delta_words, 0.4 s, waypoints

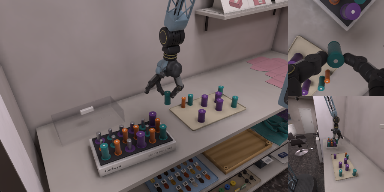R 85 545 924, -6 100 3, -88 -7 47, 26, tips 0 -27 175, 30 96 176, 0 22 178, -30 102 174. Camera 750, -3 52 86, 100 5 0

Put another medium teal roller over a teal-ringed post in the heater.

R left 125 down 11 near 75 tipaway 0 close 15t500511496i500500500m500483494r500506496
